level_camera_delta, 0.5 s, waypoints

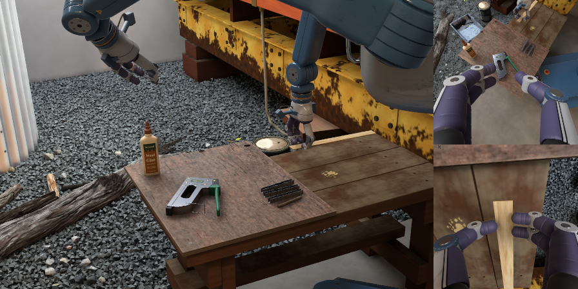R 226 745 1667, 0 100 0, -39 0 92, 19, tips 0 -21 130, 12 16 131, -12 16 131. L -176 386 1275, 39 74 55, 82 -1 -57, 29, tips 0 24 146, 12 -23 147, -12 -23 147. Camera 785, -2 40 92, 100 4 0

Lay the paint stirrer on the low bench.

R499546500500500500486t500510495i500493497m500492496 L499500500500500500501t500500499i500500500m500500500
